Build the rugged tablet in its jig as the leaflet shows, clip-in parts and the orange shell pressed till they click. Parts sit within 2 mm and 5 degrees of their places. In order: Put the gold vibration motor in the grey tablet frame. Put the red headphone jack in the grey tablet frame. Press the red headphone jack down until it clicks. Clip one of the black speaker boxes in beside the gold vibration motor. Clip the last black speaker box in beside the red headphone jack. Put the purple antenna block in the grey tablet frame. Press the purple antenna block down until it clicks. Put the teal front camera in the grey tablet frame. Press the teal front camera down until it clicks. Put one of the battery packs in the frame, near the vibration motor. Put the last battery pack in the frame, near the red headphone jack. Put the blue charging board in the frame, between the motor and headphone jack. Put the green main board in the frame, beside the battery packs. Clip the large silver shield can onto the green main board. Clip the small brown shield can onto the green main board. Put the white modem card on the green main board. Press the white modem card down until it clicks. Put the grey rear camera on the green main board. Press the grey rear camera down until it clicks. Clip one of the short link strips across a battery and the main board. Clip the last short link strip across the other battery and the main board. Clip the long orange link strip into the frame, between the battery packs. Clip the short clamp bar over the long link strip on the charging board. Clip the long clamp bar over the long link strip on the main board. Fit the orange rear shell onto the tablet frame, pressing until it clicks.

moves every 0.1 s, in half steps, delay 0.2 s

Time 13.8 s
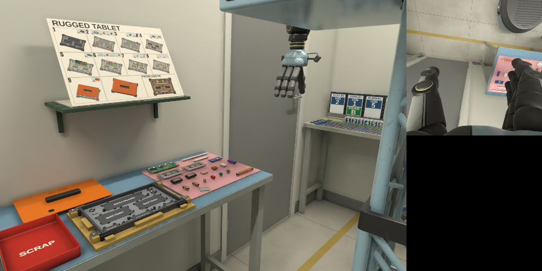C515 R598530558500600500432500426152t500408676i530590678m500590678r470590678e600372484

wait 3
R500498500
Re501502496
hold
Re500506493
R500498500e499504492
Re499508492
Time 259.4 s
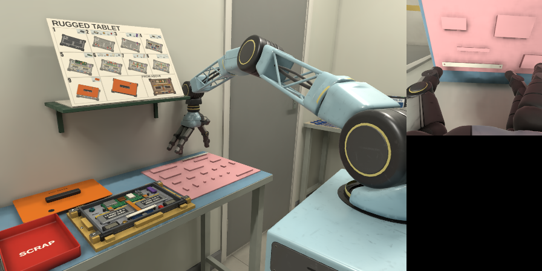C515 R487599572500600500426500433143t500416676i530625657m500582678r470625657e544497478

R500510497
R500520497
R500528497
R501530498
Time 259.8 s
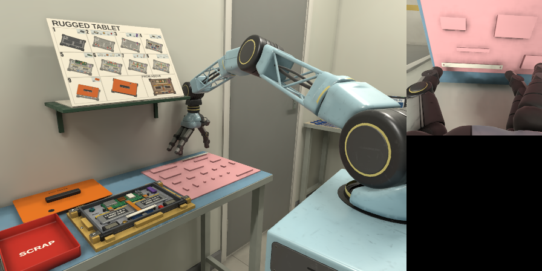C515 R486601572500600500426500433143t500416676i530625657m500582678r470625657e544497478

R501526498
R500520500
R500510500
hold
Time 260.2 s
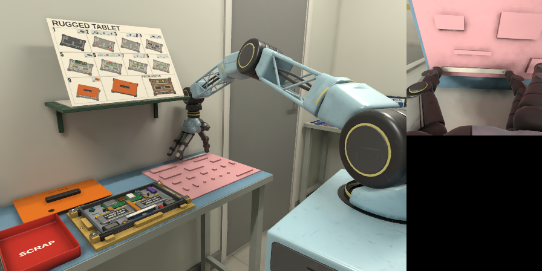C515 R487607572500600500426500433144t500415676i530625657m500583678r470625657e544500479

hold
Rt500502500m500498500
Rt500506500m500494500
Rt500509500m500491500
Rt500511500m500488500
Rt500502501i500499501m500494502r500499501
Rt500504502i500494505m500492503r500495505
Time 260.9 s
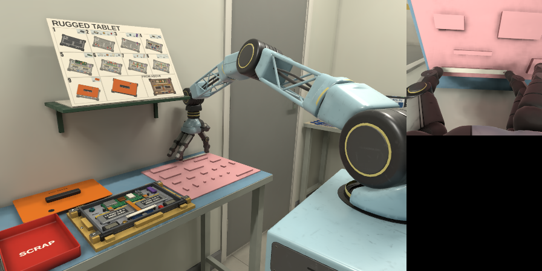C515 R487607572500600500426500433137t500419675i530625657m500580677r470625657e544500479

Rt500506503i500493506m500489504r500493506
Ri500492506r500493506
Ri500492506m500490502r500492506
Ri500492506r500492506
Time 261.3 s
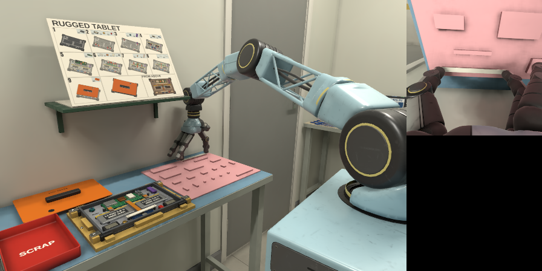C515 R487606572500600500426500433131t500421676i530620661m500575679r470621660e544500479

R500506500i500492505r500492506
R500504500i500492505r500492505
R500500500i500492505r500492505
R503488500i500492505r500493504
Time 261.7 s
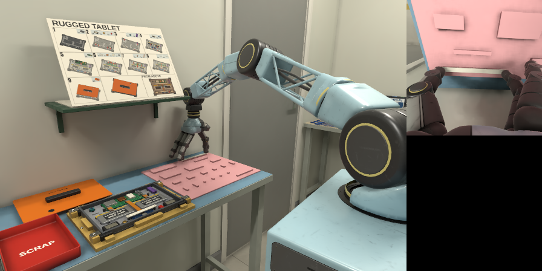C515 R486606572500600500426500433130t500421677i530609669m500574679r470611668e544500479

R505472496i500492505r500493504
R508452481t500508500i500493503m500490500r500494503
R511446461i500496502m500494500r500495502
R518454437t500495498i500526482m500507498r500524483
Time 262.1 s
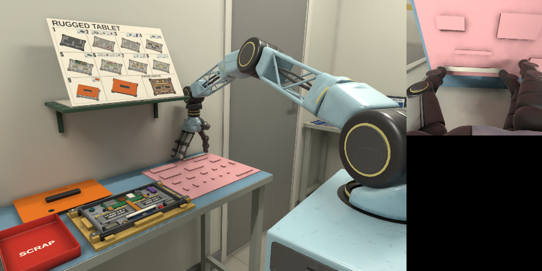C515 R487604572500600500426500433118t500425678i530601674m500567680r470603673e545497478

R525470417t500494498m500508498
R527484421
R517492456t500497499
R506500487t500500499
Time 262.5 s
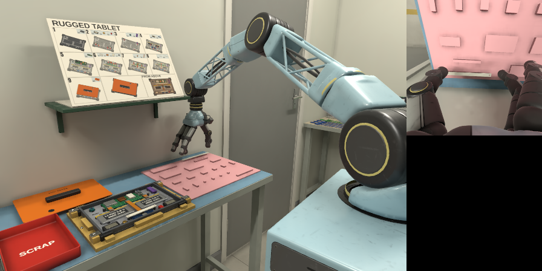C515 R491595557500600501426500433121t500425676i530621660m500569679r470621660e551474470

Rt500504500
Ri500499500m500496501r500499501
Rt500502500i500500499m500502500r500500499
R497500508t500497500i500501499m500506500r500500499
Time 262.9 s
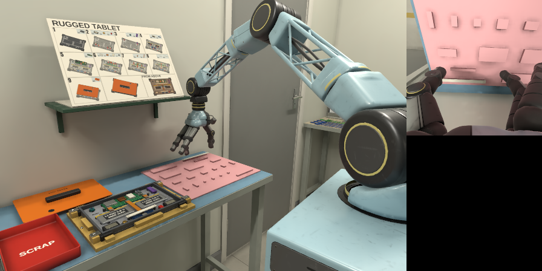C515 R493594554500600500426500433122t500424676i530624657m500570678r470625657e552473469

R495500521t500493500m500510499r500501499
R489502539t500490500m500511499
R485504553t500492500
R482508560m500504500
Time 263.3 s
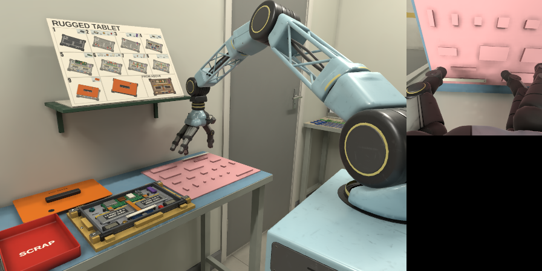C515 R492594556500600500426500433128t500423676i530625656m500575678r470624657e552475470

R482512563
R486518551
R488524534
R494518518
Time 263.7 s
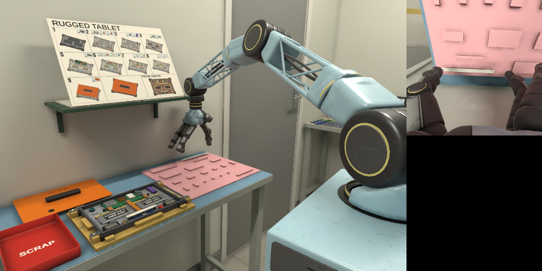C515 R489595567500600499426499433143t500416676i530625656m500582678r470625656e547489476

R500510507
hold
hold
hold
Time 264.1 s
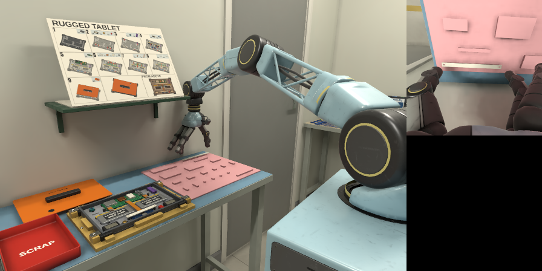C515 R487599572500600499426499433143t500415676i530625656m500582678r470625657e545497478

R500508500
R500518500
R500528500
R500530500
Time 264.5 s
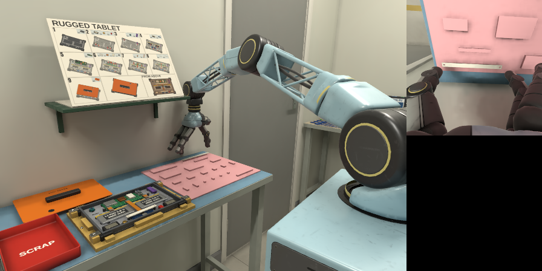C515 R487600572500600500426500433143t500415676i530625656m500582678r470625657e545496478

R500526500
R500520500
R500510500
hold
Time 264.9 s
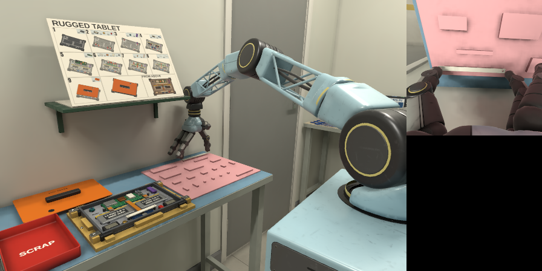C515 R487606572500600500426500433143t500415676i530625656m500582678r470625657e544500479

hold
R500500497t500503500m500498500
R500498497t500507500m500494500
Rt500510500m500491500
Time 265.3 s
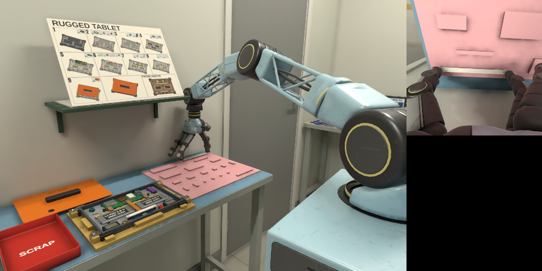C515 R487606572500600500426500433144t500415676i530625656m500582678r470625657e544500479

Rt500510500m500494500
Rm500494500
R500498500t500498501i500499501m500495501r500499501
R500496500t500501502i500495504m500489502r500495504
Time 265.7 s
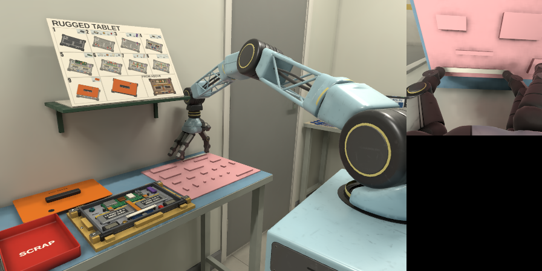C515 R487606572500600500426500433132t500422675i530625656m500577677r470625657e544500479

R500492500t500504503i500493506m500485503r500493506
R503482500t500509502i500493506m500485502r500493506
R505468496t500508501i500492506m500489501r500492506
R507454480t500497498i500506495m500507498r500506495
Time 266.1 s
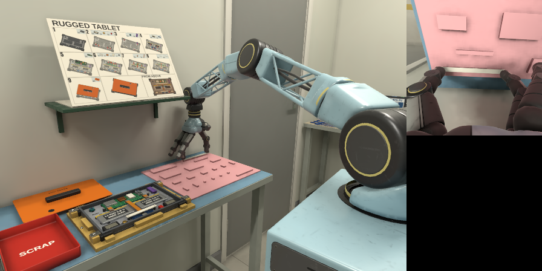C515 R487605572500600500426500433119t500424677i530620661m500566679r470620661e544499478

R509450460t500498498m500510498
R510462451t500498498m500509498
R508484469t500502499m500504499
hold
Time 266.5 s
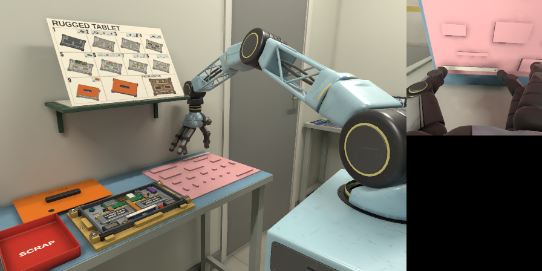C515 R489597568500600500426500433118t500425677i530622659m500566679r470622659e547489476

Rm500501500
hold
hold
R498500506t500497500m500503500
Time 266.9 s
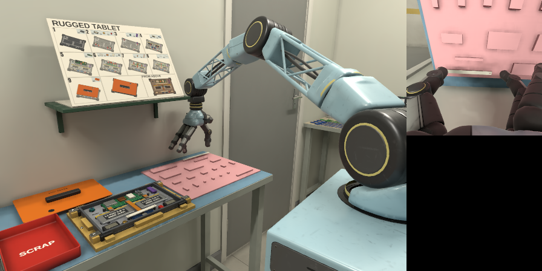C515 R490596564500600500426500433119t500427676i530625657m500570678r470625657e548484474

R496500517t500493500m500507500
R492504529t500490500m500510500
R492510536t500490500m500509500
R492516531t500494500
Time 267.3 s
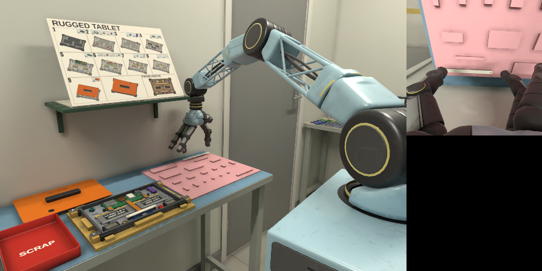C515 R489595567500600500426500433128t500423676i530625657m500575678r470625657e547488475

R495518521
R497512510
R500506503
hold
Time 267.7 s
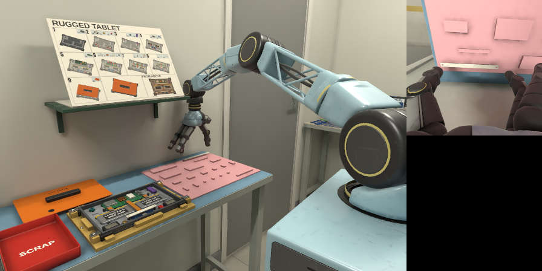C515 R488598572500600499426499433143t500416676i530625657m500582678r470625657e545495477

hold
R502510504
R504522505
R504530505
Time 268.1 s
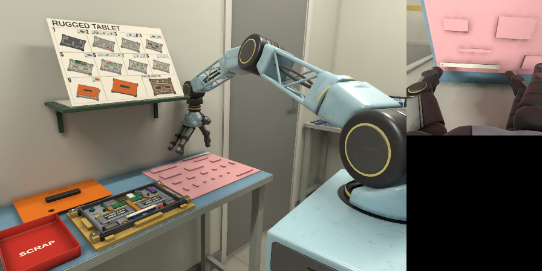C515 R488599572500600500426500433143t500416676i530625657m500582678r470625657e545496478

R503530502
R502526501
R502520501
R500510500
